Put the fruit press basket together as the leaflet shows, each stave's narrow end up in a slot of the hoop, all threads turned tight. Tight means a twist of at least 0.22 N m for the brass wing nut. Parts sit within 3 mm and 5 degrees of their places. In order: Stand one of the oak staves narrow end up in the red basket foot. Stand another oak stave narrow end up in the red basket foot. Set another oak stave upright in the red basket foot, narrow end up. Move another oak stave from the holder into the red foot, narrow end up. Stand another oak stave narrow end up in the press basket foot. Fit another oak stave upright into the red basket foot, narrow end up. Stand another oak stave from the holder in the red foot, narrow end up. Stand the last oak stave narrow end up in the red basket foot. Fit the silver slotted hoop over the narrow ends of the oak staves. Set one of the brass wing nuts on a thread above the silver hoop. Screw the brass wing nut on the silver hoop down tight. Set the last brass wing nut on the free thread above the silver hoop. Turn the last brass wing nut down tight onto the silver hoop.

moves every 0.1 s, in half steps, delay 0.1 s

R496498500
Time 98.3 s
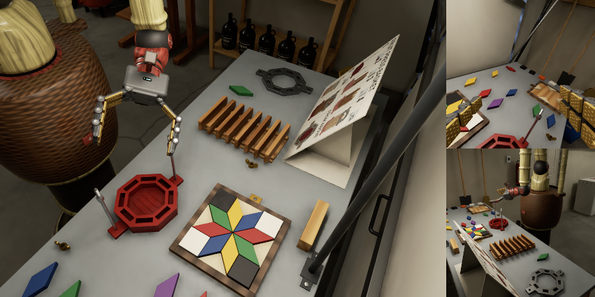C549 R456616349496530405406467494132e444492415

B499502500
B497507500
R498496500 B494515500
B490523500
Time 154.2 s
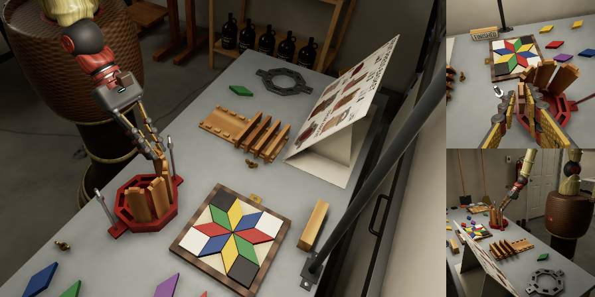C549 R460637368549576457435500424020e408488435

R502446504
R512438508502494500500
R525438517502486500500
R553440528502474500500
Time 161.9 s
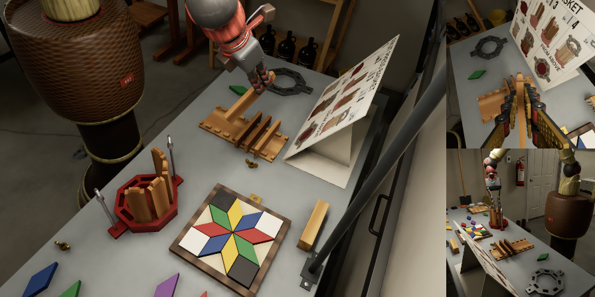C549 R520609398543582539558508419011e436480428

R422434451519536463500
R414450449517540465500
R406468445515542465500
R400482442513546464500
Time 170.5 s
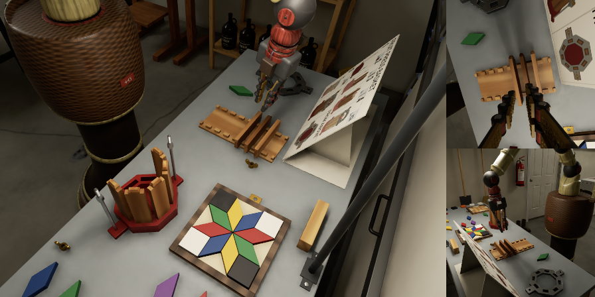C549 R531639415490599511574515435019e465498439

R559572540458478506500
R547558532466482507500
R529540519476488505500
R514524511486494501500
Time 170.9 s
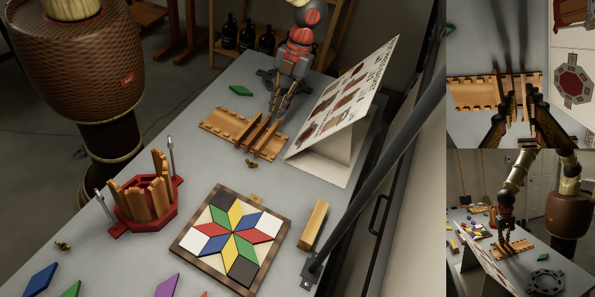C549 R544654423485597480583502445019e481512456

R502508504494498500500
hold
hold
hold
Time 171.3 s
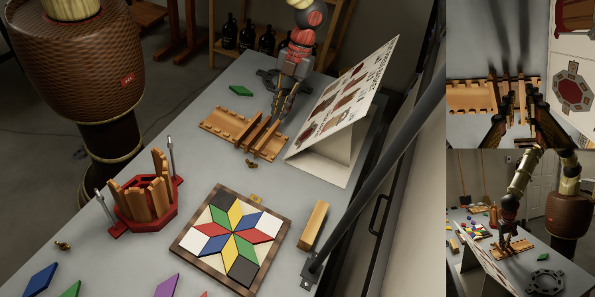C549 R545656424485596477584500445019e482514458

R496502498
R496508494
R494516492
R492522490
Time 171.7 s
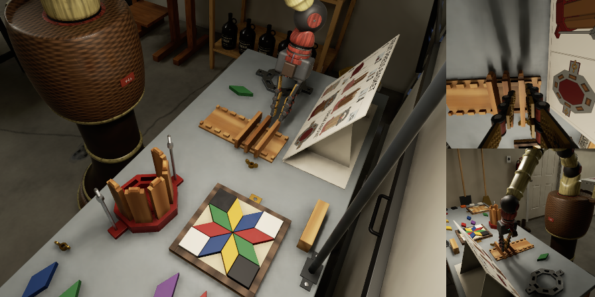C549 R544658423485596478584500445019e482515457

R492526490
R492528492
R492526494
R492524494
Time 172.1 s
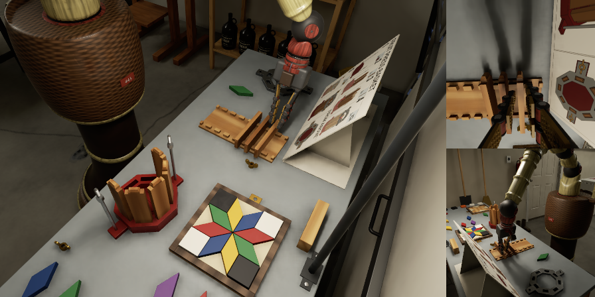C549 R544663422485596478584501445019e483519456

R494518496
R496510496
hold
hold
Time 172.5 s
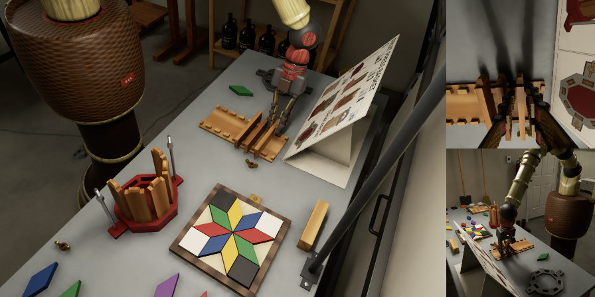C549 R543667421485596478584500445019e484522455

R496496500500500498481
hold
hold
R498498500
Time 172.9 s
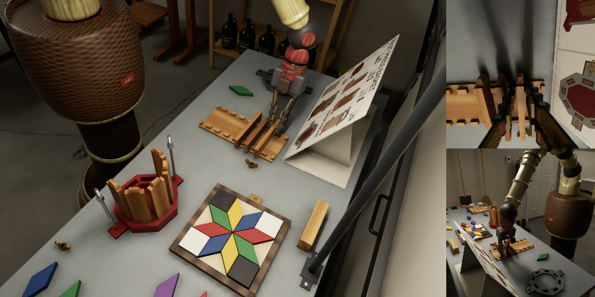C549 R543667421486596478584500445017e484522455

hold
hold
hold
hold
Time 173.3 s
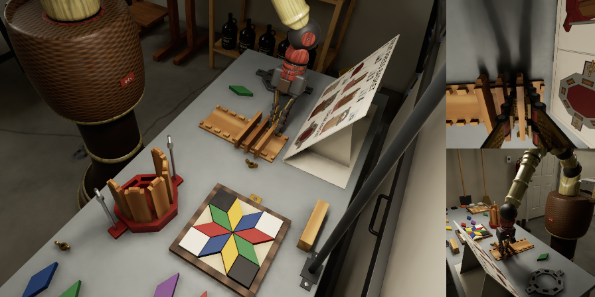C549 R543667421486596478584500445011e484522455

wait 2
R496488500
R496476500
R496454498502500500500
R490438496504500500500
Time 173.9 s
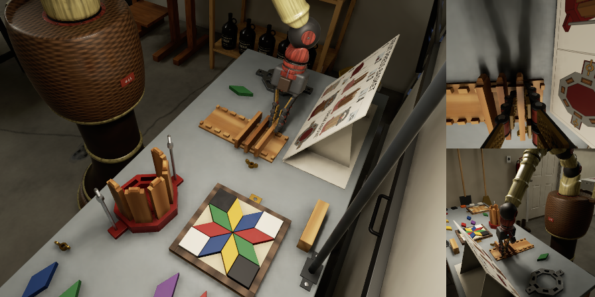C549 R543665421486596478584500446011e483518455

R474420489510504498500
R457412482518506499500
R441406474528510499500
R429402467536512497500
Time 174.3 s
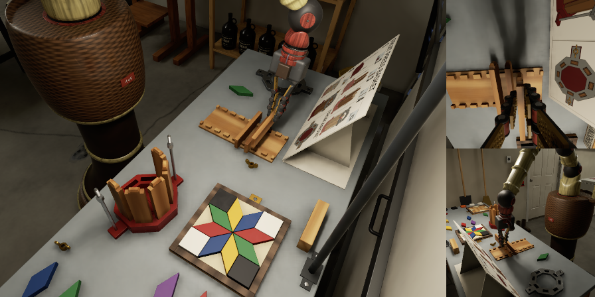C549 R537649418486598487582504443011e473504450

R425400463538512495500
R423398463538512493500
R425400465536512487500
R425400467535514479500
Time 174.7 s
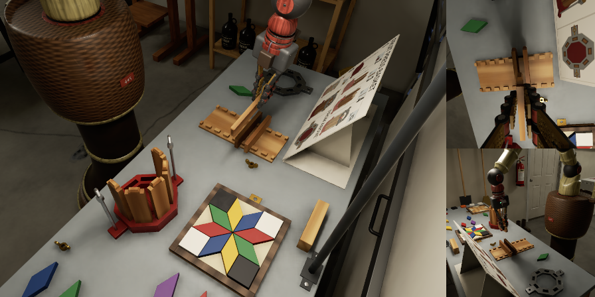C549 R522629411491599514578516439011e456489439

R423406465535516473500
R419412461533516469500
R414426457533520467500
R410440455531524467500
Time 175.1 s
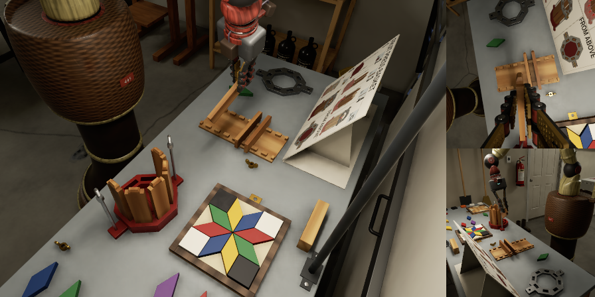C549 R507611403513592536574515434011e435478432

R404460452531528465500
R398474448531530463500
R394486446529532461500
R392494446527534461500
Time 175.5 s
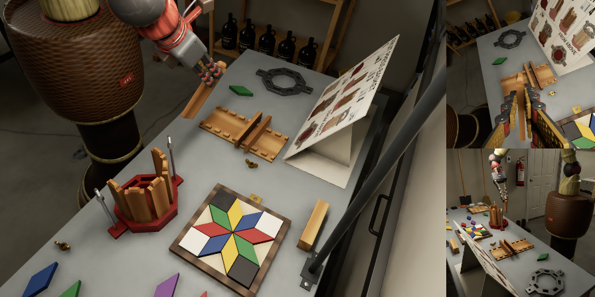C549 R487603393544575549562514423011e417477421

R394500448517538461500
R400500450509542462500
R404498454503544464500
R408498457499544464500
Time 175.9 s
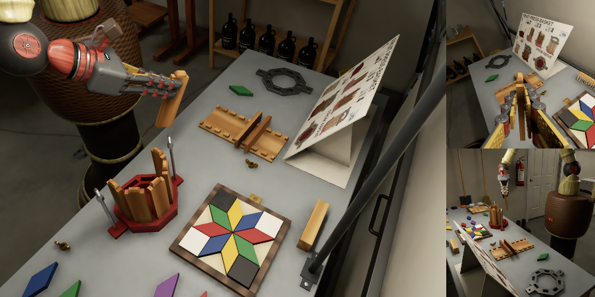C549 R466603381576552540542508409011e398481412

R413504459499542466500
R423516461499538470500
R443536470499530476500
R463558481501520484500
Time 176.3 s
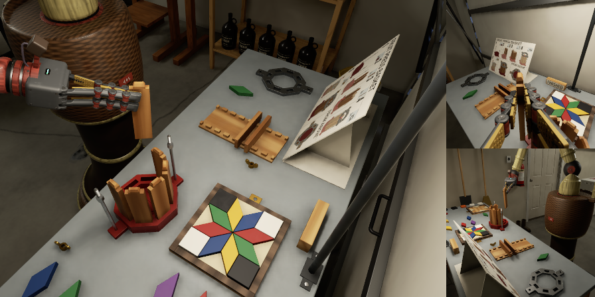C549 R449606372594532514515501401011e383490405

R482580491500510492500
R494592500
R500588504
R500574504
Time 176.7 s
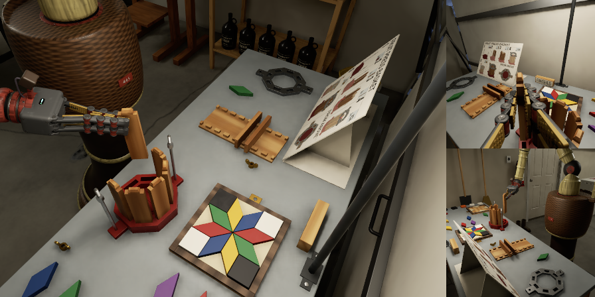C549 R445623370596526508509501400011e380506394

R500552504
R500530504
R500512504
hold
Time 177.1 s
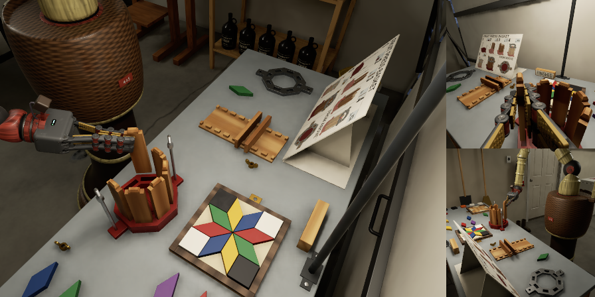C549 R445633370596526508508500400011e380513391

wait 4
R500496504
hold
hold
R500496504
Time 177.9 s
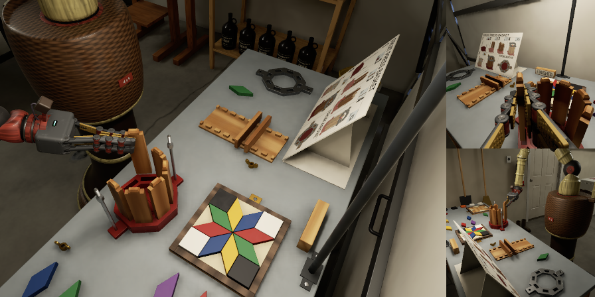C549 R445633370596527508508501400011e380513391

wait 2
R500498502
R502502502
R504508500
R506514500
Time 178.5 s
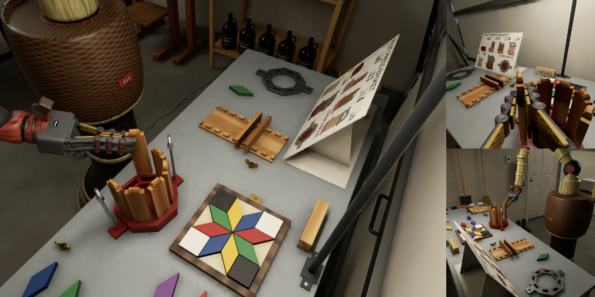C549 R446634370596527508508501400011e380514390

R506518500
R504522500
R500524502
R500524502
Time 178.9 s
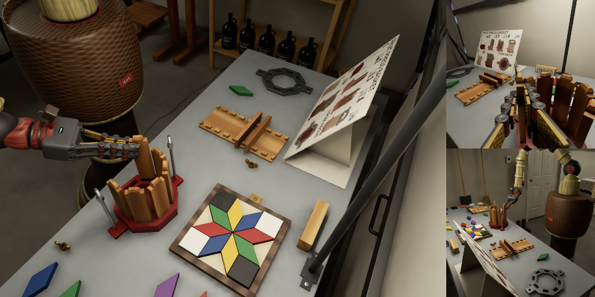C549 R447639370596526508509501400011e381518388

R500522502
R500520504
R500514504
R498508504
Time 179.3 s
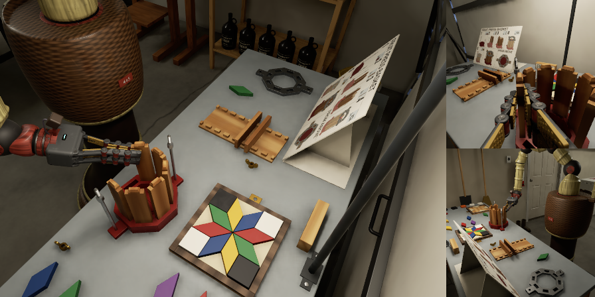C549 R447644370596527508508500400011e381523386

hold
hold
R500496502
hold
R500496502500500500510
R500496502500500500508
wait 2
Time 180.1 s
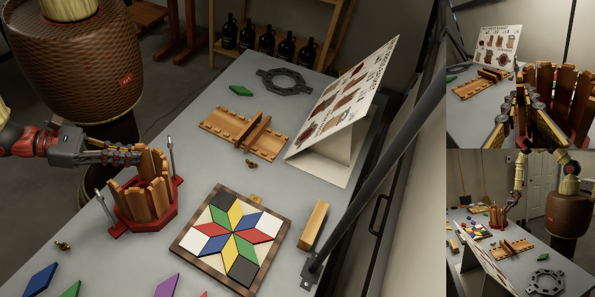C549 R447645370596527508508501400011e381524386

hold
hold
hold
R500488504
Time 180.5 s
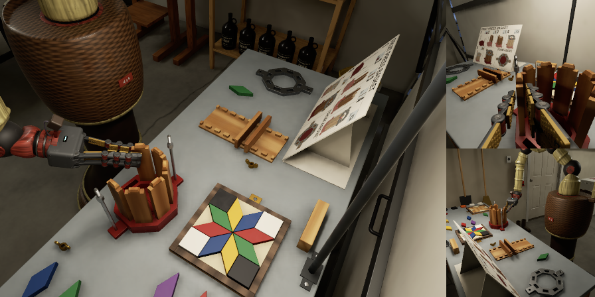C549 R447645370596527508508501400019e381524386

R500478504
R500460504
R500446504
R500436502
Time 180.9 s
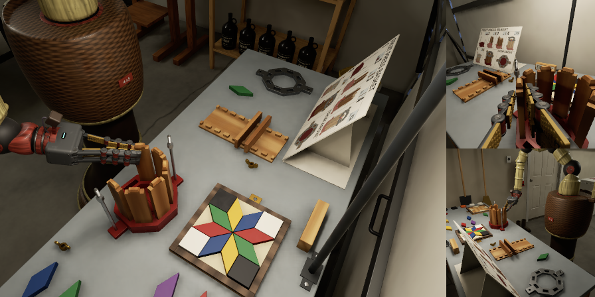C549 R447640370596527508508501400019e381517389

R504436506498500502500
R517442515492498510500
R535448527483496519500
R558458544473494533500
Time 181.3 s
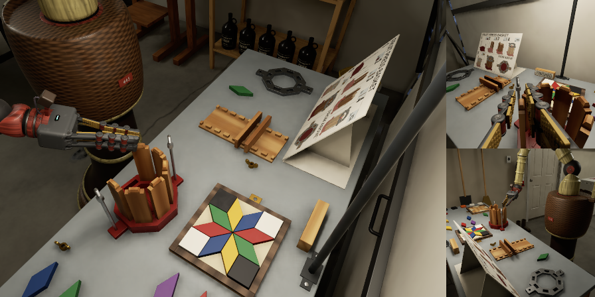C549 R449628371595532507509497400019e385502397

R576466557466490543500
R584470563462486549500
R586470563460484551500
R586468563456482548500
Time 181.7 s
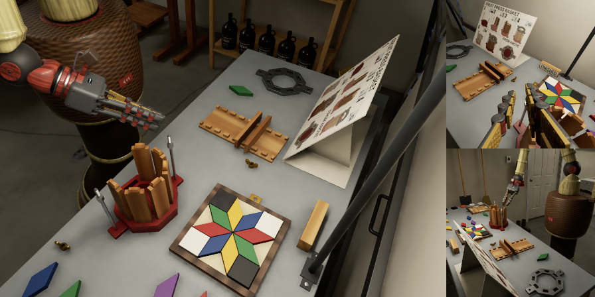C549 R465622382580560502520477405019e402480421

R588468565454478544500
R586476565454478542500
R584488561456478542500
R582502561460478543500
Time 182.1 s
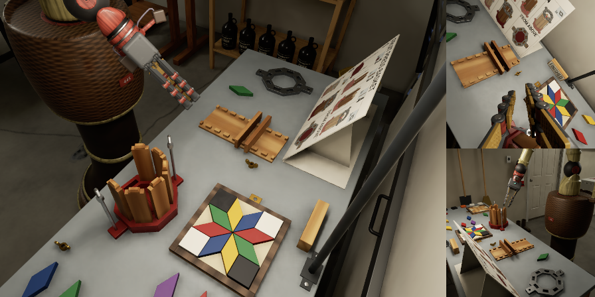C549 R483617395557581489544458421019e414469447

R582514559462480543500
R582530557464482545500
R580544557466482549500
R576554555468484549500e645542525
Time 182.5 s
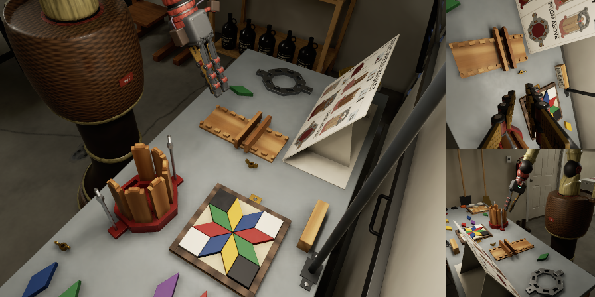C549 R500621408532590471568457441019e433471456

R574558553470486547500e637564535
R570556555474490545500
R570556555476496543500
R572562555478502541500
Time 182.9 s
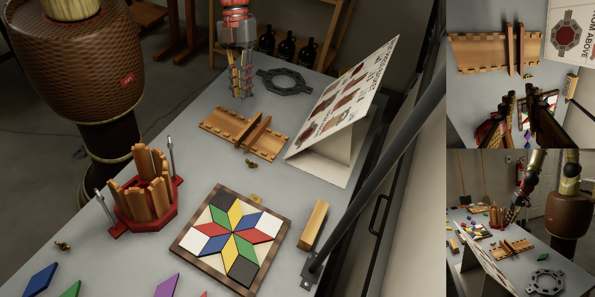C549 R516634419504589454585473455019e461486465

R574564553479508537500
R572560551481512533500
R568556549481512531500
R560550546483512527500
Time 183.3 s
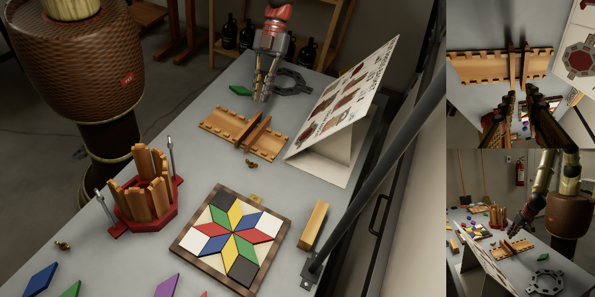C549 R532647430477578442587490452019e484513476

R553544542485510523500
R541534532487508520500
R527522519491504514500
R514512509496502506500
